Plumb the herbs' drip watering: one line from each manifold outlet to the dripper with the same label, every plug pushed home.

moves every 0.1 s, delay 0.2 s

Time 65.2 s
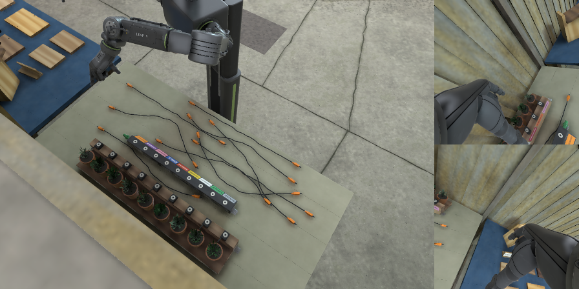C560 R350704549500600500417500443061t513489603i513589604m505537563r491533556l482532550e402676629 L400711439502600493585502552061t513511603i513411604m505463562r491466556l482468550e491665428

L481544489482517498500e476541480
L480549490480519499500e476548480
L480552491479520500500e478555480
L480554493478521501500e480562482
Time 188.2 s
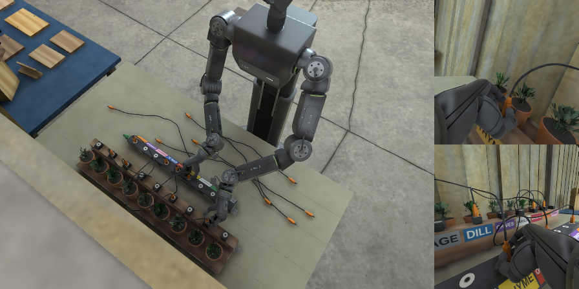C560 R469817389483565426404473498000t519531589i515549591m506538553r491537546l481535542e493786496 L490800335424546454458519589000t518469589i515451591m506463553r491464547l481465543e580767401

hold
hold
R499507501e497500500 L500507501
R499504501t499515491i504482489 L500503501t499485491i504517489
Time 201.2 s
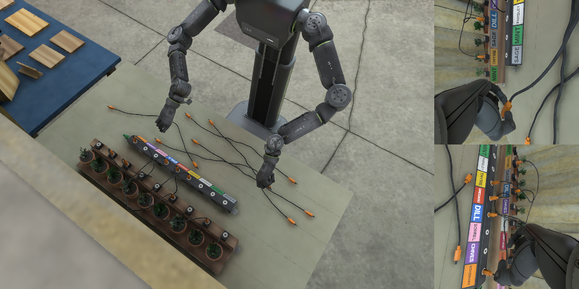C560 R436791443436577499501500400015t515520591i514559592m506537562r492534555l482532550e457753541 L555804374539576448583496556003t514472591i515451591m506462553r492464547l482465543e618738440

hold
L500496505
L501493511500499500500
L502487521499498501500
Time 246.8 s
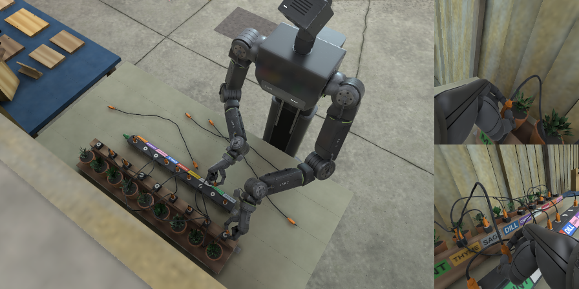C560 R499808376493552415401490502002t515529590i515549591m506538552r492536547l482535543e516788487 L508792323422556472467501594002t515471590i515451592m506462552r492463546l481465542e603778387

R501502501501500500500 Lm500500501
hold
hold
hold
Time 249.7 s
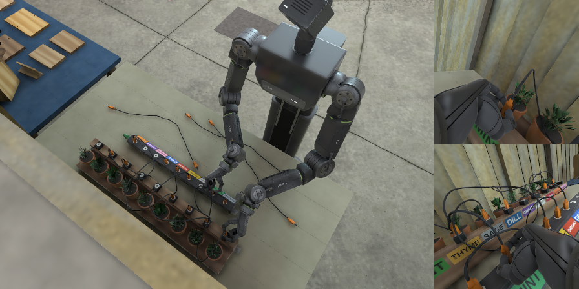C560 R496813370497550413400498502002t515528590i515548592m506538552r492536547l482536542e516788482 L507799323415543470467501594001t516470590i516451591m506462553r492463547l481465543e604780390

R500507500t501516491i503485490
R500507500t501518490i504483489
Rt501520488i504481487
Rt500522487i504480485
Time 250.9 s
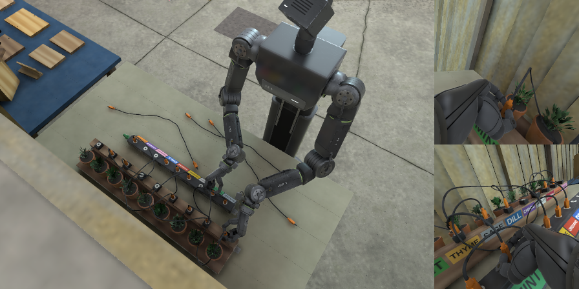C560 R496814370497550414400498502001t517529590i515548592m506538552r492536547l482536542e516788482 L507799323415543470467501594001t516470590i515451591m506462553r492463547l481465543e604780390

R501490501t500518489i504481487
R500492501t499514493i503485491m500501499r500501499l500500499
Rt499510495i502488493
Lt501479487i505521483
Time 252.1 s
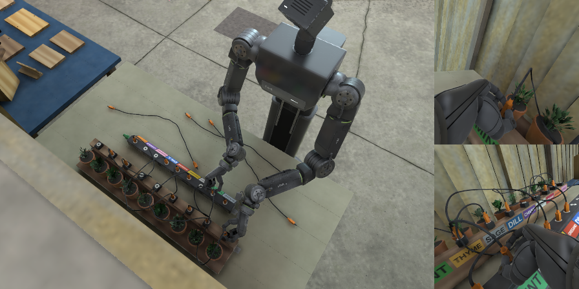C560 R496810370499550414400502502002t513529590i517548592m506538553r492536546l481536543e514787482 L507799323415543470467501594001t516470590i516451591m506462553r492463547l481465543e604780390

R500502503501500485500
R500501502501500488500
R500500501501499492500
R500500501
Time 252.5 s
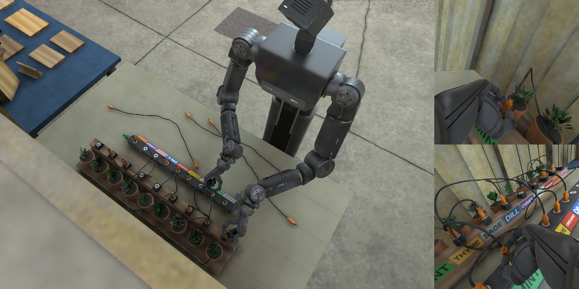C560 R496811371509550414402520502002t513529590i517548592m506538553r492536546l481536543e513787483 L507799323415543470467501594001t516470590i516451591m506462553r492463547l481465543e604780390

hold
hold
hold
R500500500498501503500
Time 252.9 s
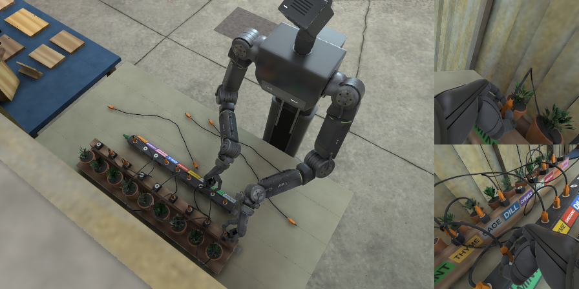C560 R496811371512551415403525501002t513529590i517548592m506538553r492536546l481536543e512787483 L507799323415543470467501594001t516470590i516451591m506462553r492463547l481465543e604780390

R500501500496501507500
R501502500495502510500e507501501
R501502500494502510500
R501502500495501508500
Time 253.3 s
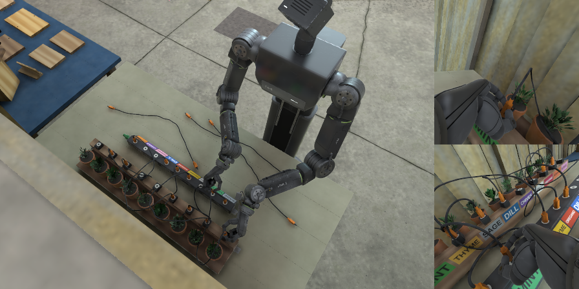C560 R496812371508548413402519501002t513529590i517548592m506538553r492536546l481536543e514787483 L507799323415543470467501594001t516470590i516451591m506462553r492463547l481465543e604780390

R500503500496501506500 Lt500480488i505521482
R500504501
R500505501499501502500
R500504501
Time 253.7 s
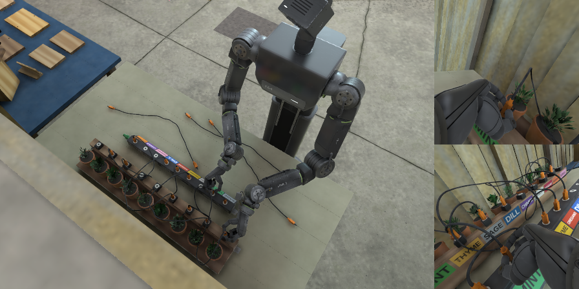C560 R496812370503545411401511502002t513529590i517548592m506538553r492536546l481536543e516788484 L507799323415543470467501594001t515470590i516451591m506462553r492463547l481465543e604780390

R500504500
R500503500503500500500
R500503501507500500500t503513494i502486492
R501504501509500500500t503515492i502484490
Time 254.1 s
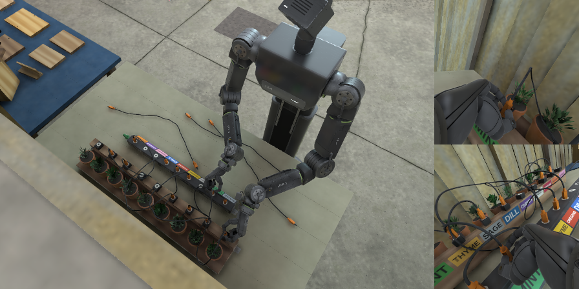C560 R496814370503545411401510502002t513529590i517548592m506538553r492536546l481536543e517788483 L507799323415543470467501594001t515470590i516451591m506462553r492463547l481465543e604780390

R501504501508500500500t503518490i503482488
R502504501506500500500t504520488i505480485
Rt504522486i505478483
Rt504523484i505477481
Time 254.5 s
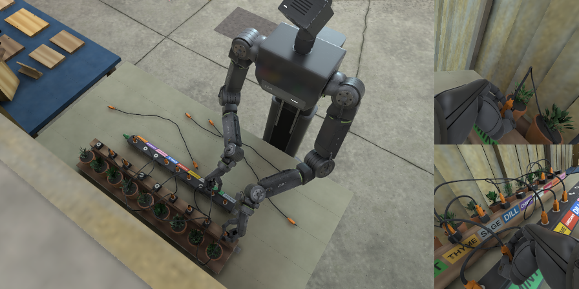C560 R496815370502552415401510503002t514529590i515549593m506538553r492536546l481536543e516787482 L507799323415543470467501594001t515470590i516451591m506462553r492463547l481465543e604780390

hold
hold
R502502501505500500500 L500503502500500499500
R502502501511500501500e490497491 L501503503500500497500
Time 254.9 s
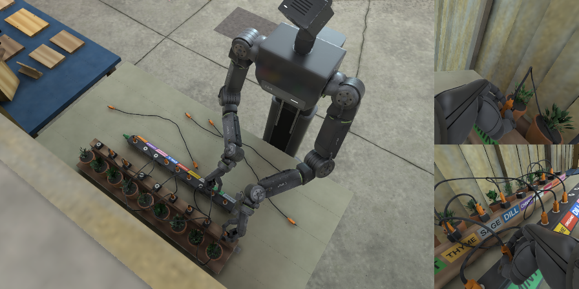C560 R496815370502554416401510503002t514529590i516549593m506538553r492536546l481536543e516787481 L507799323415543470467501594001t515470590i516451591m506462553r492463547l481465543e604780390

R502504501514500503500e485496488 L501505503499500496500
R502507502514500504500e486496488 L501508503498500495500
R502509503511500505500 L501510503496500495500
R502511503508500505500 L501512503496500496500
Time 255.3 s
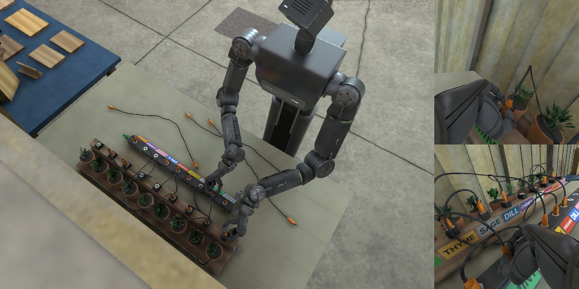C560 R496815370500564423400506505002t514529590i516549593m506538553r492536546l481536543e512786478 L507799323416546469467503594001t515470590i516451591m506462553r492463547l481465543e604780390

R502511503506500505500 L500511502495500497500
R502510502506501505500 L500513502496500497500t503479486i505521485
R502512502506501504500 L500513502497500497500
R501513502506501503500 L500514502498500497500
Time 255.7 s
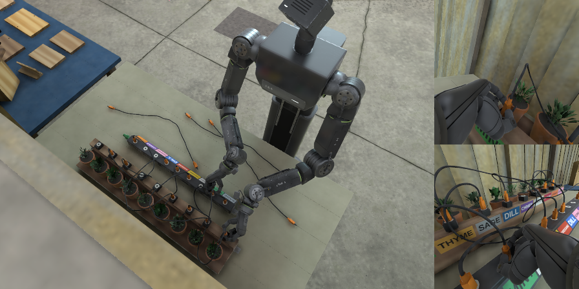C560 R496817371496569428400499505002t516529590i516549593m506538553r492536546l481536543e512786476 L507800323418547467467510594001t517470589i516451591m506462553r492463547l481465543e603780391

hold
L500512501500499498500
hold
hold
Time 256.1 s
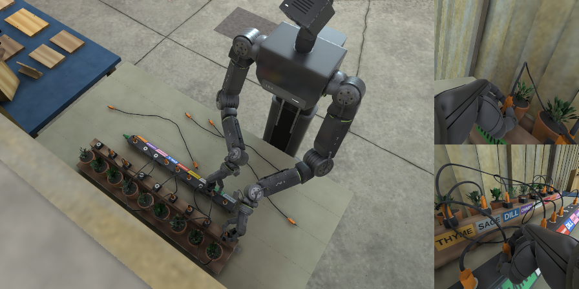C560 R496817371493571430400495505001t517530589i516550593m506538553r492536546l481536543e513786474 L507801323419547466468513594000t519469588i515450592m506462553r492463547l481465543e602780391

hold
R500508502 L500507501
R500504501t500517490i502481487 L500504501t499485492i504518489
R500502501t500506497i501492496 L500501501t499495498i501507497
R500499500t500499500i500500501 L500499501t500501500i501500500e503499497
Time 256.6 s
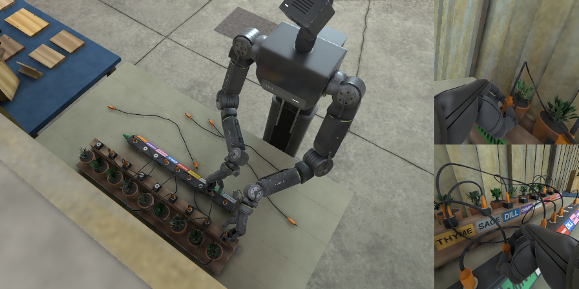C560 R496817371493571430400495505001t517530589i516550593m506538553r492536546l481536543e513786474 L507801323419548465468514594000t520469588i515450592m506462553r492463547l481465543e602780391

Rt500499500i500501500 Li500499500e502498497
R500499500t500498500i499502500 L500499501t500502500i500499500
R500499501t500498500i499503499 Lt500503500i499499499
R501498502t501498500 L501498502t499506502i499495499m500500501r500501501l500500501
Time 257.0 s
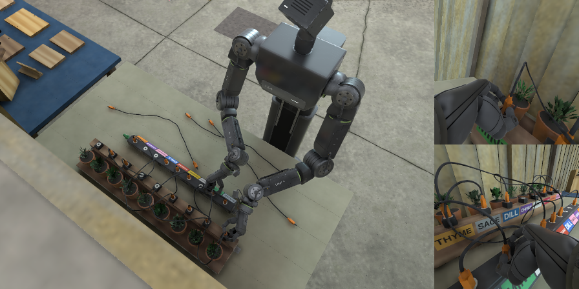C560 R496817371493572431400496506004t517528589i517551593m506538553r492536546l481536543e513786474 L507801323420549465467513594003t520470588i515448592m506462553r492463547l481465543e603780390

R501494504t500492502i499508499m500499503r500500502l501499502 L504493503t497510503i499492499m500501505r500500503
R501488507t498489502i499509499m500498506r500499503l501498504 L507487504t496507502r500501504l500501503
R501478509t497492502m500498506r500498506l500499503 L509476504i500497500m500500505r500503504l501502505
R501470509501499501500t498497500i499503500m500499506r500499503l500499504e493499505 L511468504t497501500m500500505r500502504
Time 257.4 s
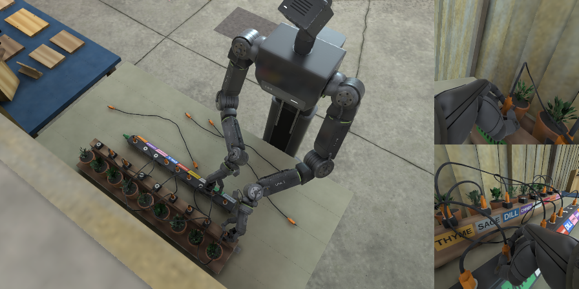C560 R496816371493572431400496506012t517523590i515556592m506538554r492536547l481535544e513786475 L508800324420549465467513594013t518478590i514442591m506463555r492464549l481465544e605780390

R500459507503498502500t499500499i499501500e489497500 L518461502500501498500i500501500r500500503l500500502
R498452506506495504500t499501499i499500500m499500503r500500502e489496495 L527459500499502495500m499501503r500500503l500500501
R493451507510492506500l500500501e503500495 L538466498499504491500l500500501
R487456511513490509500l500500501e520504497 L544475498498505488500l501501502
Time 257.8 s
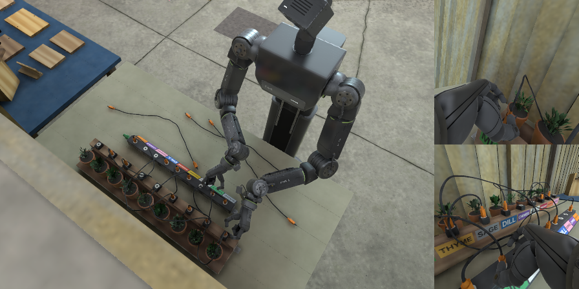C560 R496805374493574433400495504019t515517590i514561592m506536561r492535551l481534548e510786476 L512789324420549466468513594015t514480591i514441591m506463561r492466554l482466548e611779387

R481463515515489510500r500500502e529506498 L546483498498505487500
R477470518515488511500l501500501e530506497 L546488498498505486500
R474476520516488511500r500499502l501499501e525504496 L544492498498505486500
R472480520516488511500e522503494 L543494498498505485500
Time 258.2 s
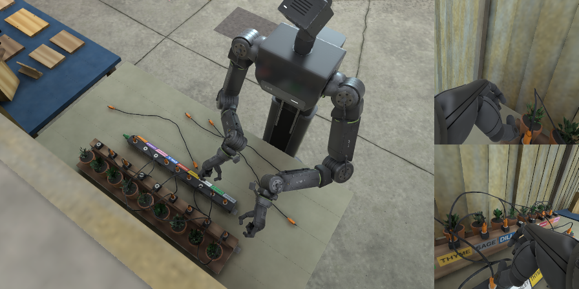C560 R491791378494582444401486491018t514518590i514561592m505536562r492534554l481534549e517787475 L527781324426559468475519595015t514480591i514441591m505464562r492466555l482467550e626775382

R471483521516488511500e519501492 L542494498498505486500
R471485521516488511500e518500490 L542495498498505486500
R471487522516488511500e516499489 L542497498498505486500
R470489523517488511500e514498487 L543497498498505486500
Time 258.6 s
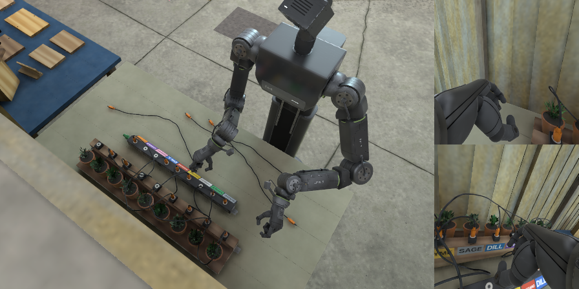C560 R482784385491591459406478473018t514518590i514561592m505536562r492533555l482533550e524788473 L542779323435570471484525596015t514480591i514441591m505464562r492466555l482467550e640768377

R469490524517488511500e511497485 L544497498499505486500
R468491524516489510500e509497484 L544498498499505486500
R470492523514490509500e507497485 L542498498499505487500
R473493521512491508500e504496486 L537499499499504489500
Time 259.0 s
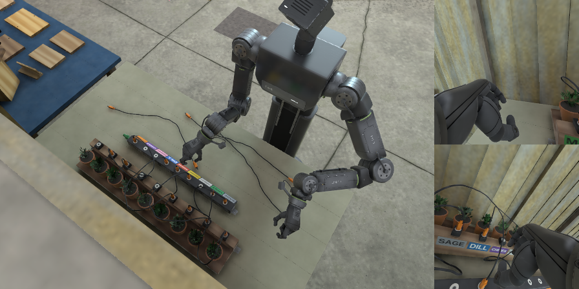C560 R471781393484596475414474455018t514518590i514561592m505536562r492533555l482533550e528787469 L557778322445579473494528596015t514480591i514441591m505464562r492466555l482467550e654757375

R478495518510493507500e502497489 L530499500499503491500
R483496514507495505500e501498491 L522499500499502494500
R489498509e501499494 L513499500
hold
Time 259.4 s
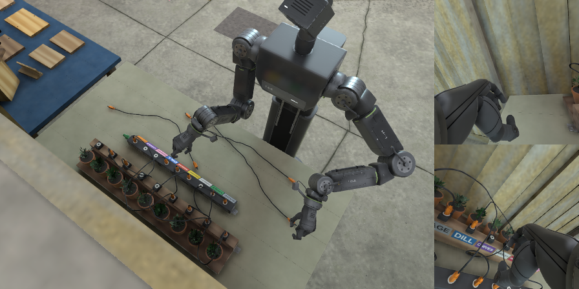C560 R462778400478597487422474443018t514518590i514561592m505536562r492533555l482533550e529786465 L570778321454585474502530595015t514480591i514441591m505464562r492466555l482467550e664746375

L502500501500500499500
hold
hold
hold
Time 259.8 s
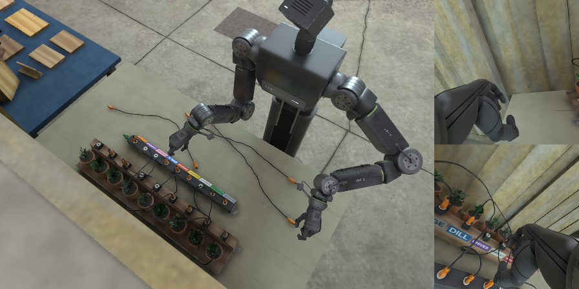C560 R460778401476596488423474442018t514518590i514561592m505536562r492533555l482533550e529786464 L572779321456586475504530595015t514480591i514441591m505464562r492466555l482467550e665744375

hold
hold
R499499502 L499498502
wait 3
B500499500
B497493500
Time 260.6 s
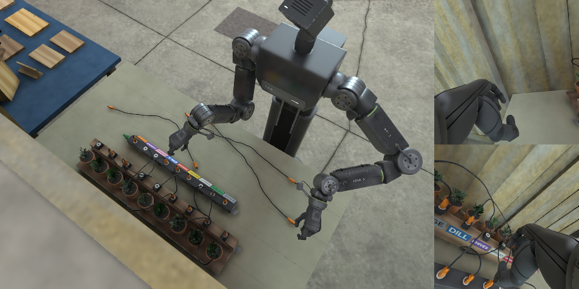C560 R460778401476596488423474442018t514518590i514561592m505536562r492533555l482533550e529786464 L572778321456586475503530595015t514480591i514441591m505464562r492466555l482467550e665744375

B492481500
R498500503500500500500 B486467499
B482455499
B479447498
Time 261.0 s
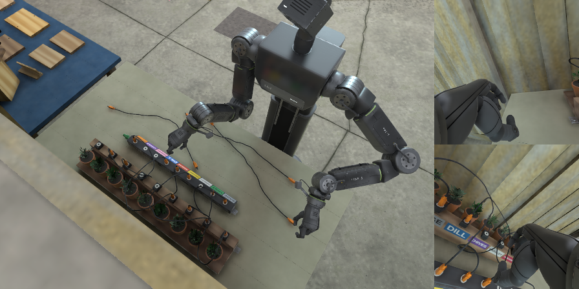C560 R457778406476596489423474441018t514518590i514561592m505536562r492533555l482533550e525786470 L569779326456586475503529595015t514480591i514441591m505464562r492466555l482467550e661745381

R499500503 B477443498
B477443498
B479447499
B482455499
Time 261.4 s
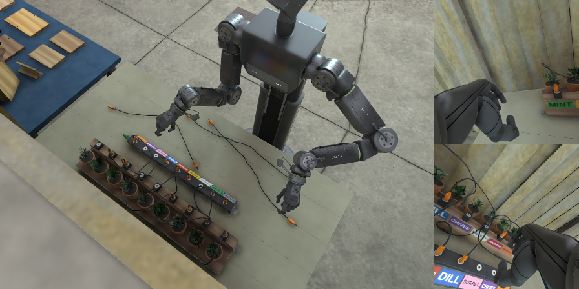C560 R442778429476596489423474442018t514518590i514561592m505536562r492533555l482533550e512786491 L553778349456586475504530595015t514480591i514441591m505464562r492466555l482467550e647745402

B487467499
B492480500
hold
hold
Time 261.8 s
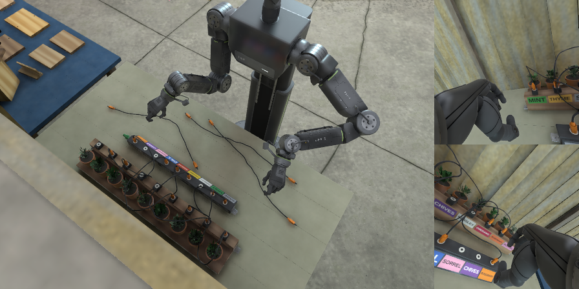C560 R433778444477596488423474442018t514518590i514561592m505536562r492533555l482533550e503786505 L544778363456586474504530595015t514480591i514441591m505464562r492466555l482467550e638745415

L503501498
hold
hold
hold
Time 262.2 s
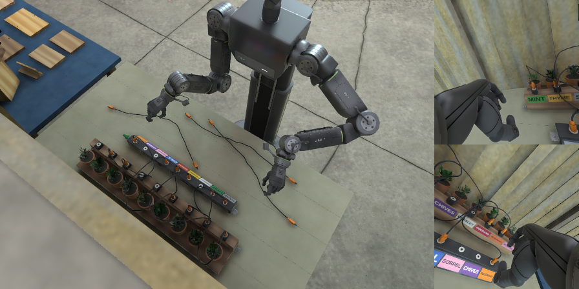C560 R434778442476596489423474442018t514518590i514561592m505536562r492533555l482533550e503786505 L545779361456586475504530595015t514480591i514441591m505464562r492466555l482467550e639745415

hold
hold
hold
hold
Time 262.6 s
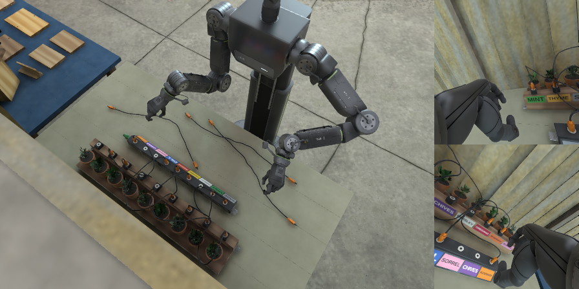C560 R434778443476596489423474442018t514518590i514561592m505536562r492533555l482533550e503786505 L545778362456586475504530595015t514480591i514441591m505464562r492466555l482467550e639744415

hold
hold
R506505508502499501500e502503512 L505504499499501496500
R514512515504497503500e502507528 L511509495499503492500
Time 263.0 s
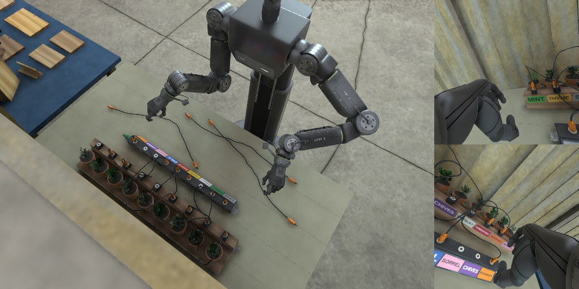C560 R434778443476596489423474442018t514518590i514561592m505536562r492533555l482533550e503786505 L545778362456586475504530595015t514480591i514441591m505464562r492466555l482467550e639744415

R524519523507494504500e500510547 L518515492498505486500
R531524528509493505500e498510559 L522518490497507482500
R534525529510492506500e504506558 L524520489497507479500
R535525528511492506500e512502552 L523521489497507478500
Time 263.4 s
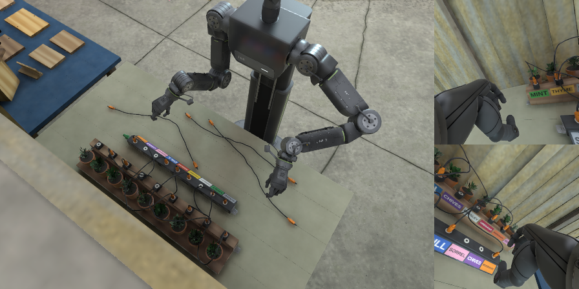C560 R440783449472596494427475436018t514518590i514561592m505536562r492533555l482533550e504789518 L550783359467591475513531594015t514480591i514441591m505464562r492466555l482467550e640741415

R536524525511491506500 L522520489497507479500
R536522522511491506500 L521520490497508479500
R536521521511491506500 L520520491497508478500
R536520519511492506500 L519519491497508478500
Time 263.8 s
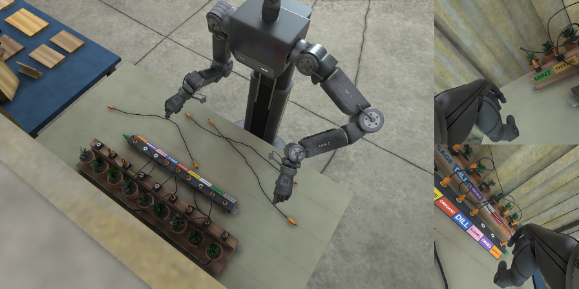C560 R452792457465594503436478427018t514518590i514561592m505536562r492533555l482533550e509789535 L559791355488596474529529591015t514480591i514441591m505464562r492466555l482467550e640739414

R537519518511492506500 L519520491497507478500
R538518516511492506500 L519521491497508478500
R540517515511492507500 L518521491497508479500
R541517514511492507500 L518522492497508479500
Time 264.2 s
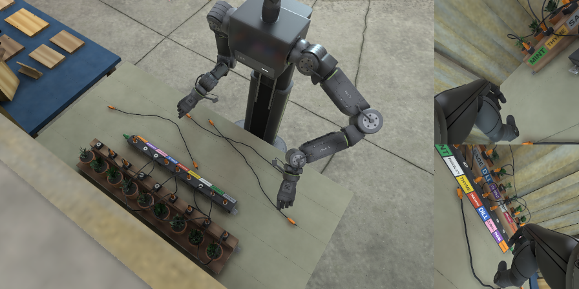C560 R465798464457590511445484418018t514518590i514561592m505536562r492533555l482533550e516786546 L566798351510595470544522587015t514480591i514441591m505464562r492466555l482467550e639740413

R543518513511492506500 L518523492496507479500
R543520513511492506500 L519525492496507478500
R543524513511491506500 L519527492496507478500
R542528512511492506500e510491516 L518529492497508479500
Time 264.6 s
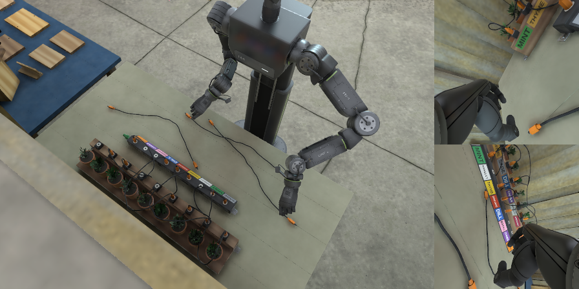C560 R479804468448584518454491412018t514518590i514561592m505536562r492533555l482533550e523782554 L573806347530589465556513582015t514480591i514441591m505464562r492466555l482467550e637743413

R535532510509493505500e506493512 L515528493497507481500
R527533508507494504500 L512527495498505485500
R516530505505496502500 L508522498499503491500
R509524503 L505516499
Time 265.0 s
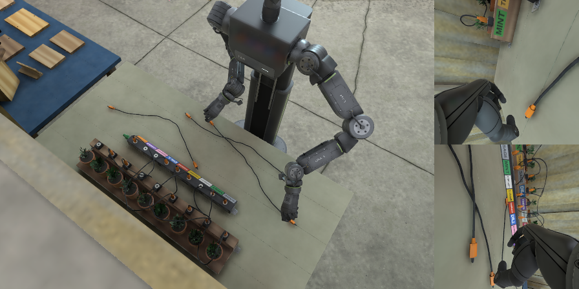C560 R491814471441577523462498407018t514518590i514561592m505536562r492533555l482533550e526780558 L579815344546578459564502577015t514480591i514441591m505464562r492466555l482467550e633748413

R503514502 L502509501
L501504501
hold
hold
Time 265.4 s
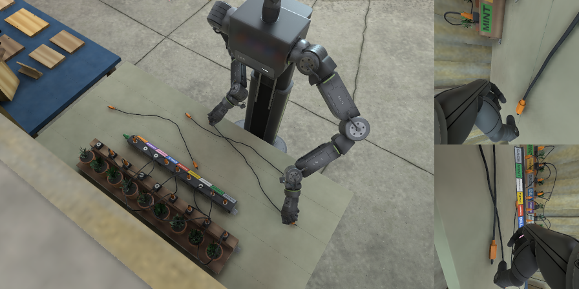C560 R494820472440576523464500407018t514518590i514561592m505536562r492533555l482533550e526779558 L581820344549577458565500576015t514480591i514441591m505464562r492466555l482467550e632750413

L499499501
hold
R498502500500501500500 L500501500499501499500
R497505500499502500500 L501505499499502499500
R495510499499504500500 L501510499500503499500
R496514499499505500500 L501513499500504500500
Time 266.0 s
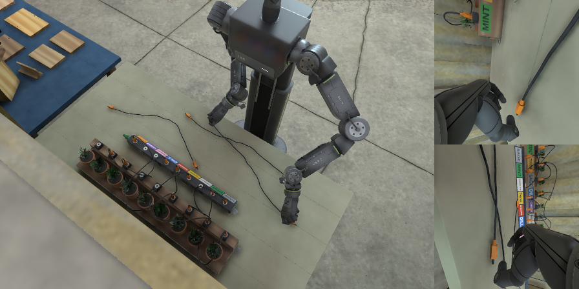C560 R493821472440577524463500407018t514518590i514561592m505536562r492533555l482533550e526780558 L581821344549576457566500575015t514480591i514441591m505464562r492466555l482467550e632750413

R497516499500505500500 L500514500500504500500
R498515500 L501514500
R498512501500502500500 L500511500
R499509501 L500508501
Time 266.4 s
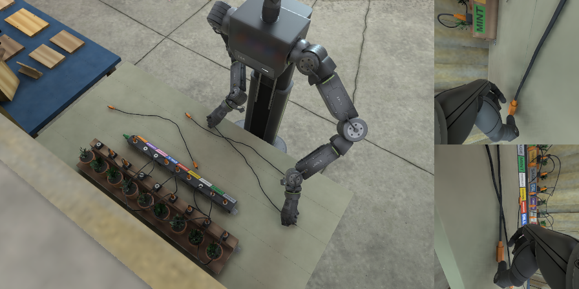C560 R492826471442577527458500409018t514518590i514561592m505536562r492533555l482533550e526781555 L581826343547576455569500572015t514480591i514441591m505464562r492466555l482467550e631752414

R500506501 L499504501
L500502501
hold
hold
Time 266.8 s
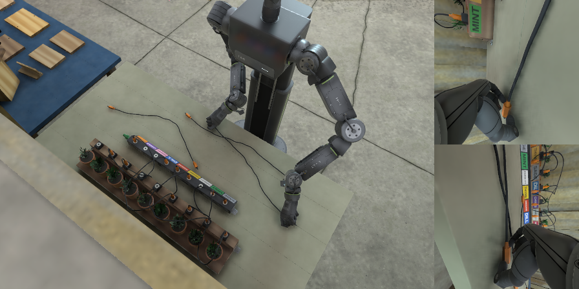C560 R492828471442577527457499410018t513518590i514562591m505536562r492533555l482533550e526781555 L581828343547576455569500572015t514480590i514441591m505464562r492466555l482467550e630754414

Rt501504501i501495501 Lt501495500i500504500
R500502500i501495500
hold
Rt501503500i501495500 Li501504500
Ri500495500 Li501504500
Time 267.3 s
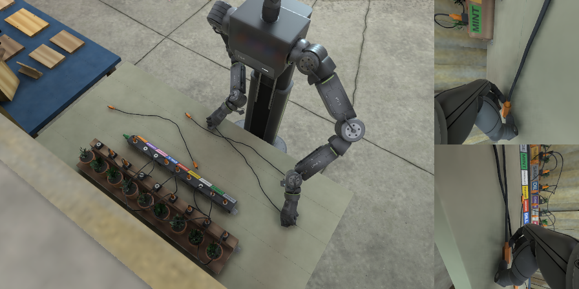C560 R492828471442577527457499410014t513521590i514560592m505536562r492533555l482533550e526781555 L581828343547576455569500572011t514476590i514443591m505464562r492466555l482467550e630754414

Li501504500
Rt501502500i501495500 Lt501498501i501504501
Rt501502500i501495500 Li500504501
Rt501502500 Lt500497500i500504500
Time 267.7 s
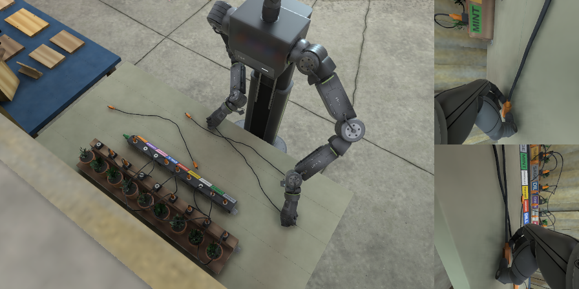C560 R492828471442577527457499410011t513523590i514558592m505536562r492533555l482533550e526781555 L581828343547576455569500572008t514475590i515445591m505464562r492466555l482467550e630754414

Rt501502500i501495500 Li500505500
Rt501502500 Li501505500
Rt501502500i501495500 Lt501498500
Rt501502500i501495500 Lt501500499i501502499
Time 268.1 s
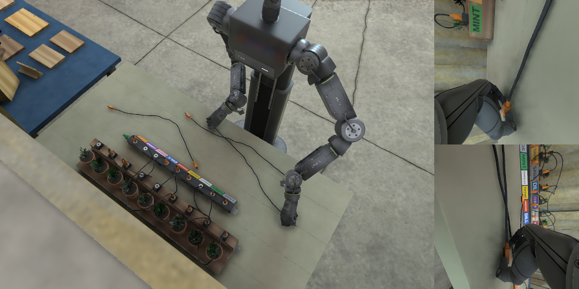C560 R492828471442577527457499410008t514525590i514555592m505536562r492533555l482533550e526781555 L581827343547576455569500572005t514473590i515447592m505464562r492466555l482467550e630754414

Rt501503500 Lt501495497i501507497m500499498r500500498l500500498
Rt501500499i501497499 Lt501490494i502512493m501500497
Rt501505497i501493496m500501498r500501498l500501499 Lt501489494r500500497
Rt501510495i502488494m501500497r500500497l500500498 Lt502489495i502512495m500500497l501500498
